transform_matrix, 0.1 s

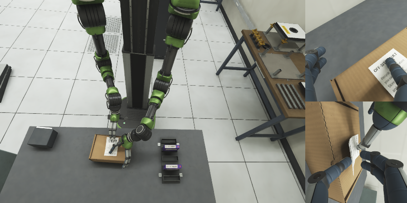R 532 -97 993, 93 3 -37, 37 0 93, 16, tips 0 -17 145, 12 16 146, -12 16 146. L 664 -45 985, 73 -37 -57, -58 -78 -25, 115, tips 0 67 145, 12 -65 147, -12 -66 147. Base. Camera 808 79 1930, -51 6 -86, -5 99 10
right matrix: -0.025 0.372 0.928 0.532 1.000 0.003 0.025 -0.097 0.006 0.928 -0.372 0.993; gripper: 0.016; thumb: 0.000 -0.017 0.145; index: 0.012 0.016 0.146; middle: -0.012 0.016 0.146
left matrix: 0.350 -0.581 0.735 0.664 -0.511 -0.776 -0.370 -0.045 0.785 -0.247 -0.568 0.985; gripper: 0.115; thumb: 0.000 0.067 0.145; index: 0.012 -0.065 0.147; middle: -0.012 -0.066 0.147
base: 0.000 0.000 0.000

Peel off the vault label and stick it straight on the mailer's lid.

right matrix: -0.025 0.373 0.928 0.534 1.000 0.003 0.026 -0.098 0.007 0.928 -0.373 0.992; index: 0.012 0.015 0.146
left matrix: 0.344 -0.575 0.742 0.664 -0.539 -0.768 -0.346 -0.044 0.769 -0.281 -0.574 0.976; index: 0.012 -0.066 0.147; middle: -0.012 -0.065 0.147
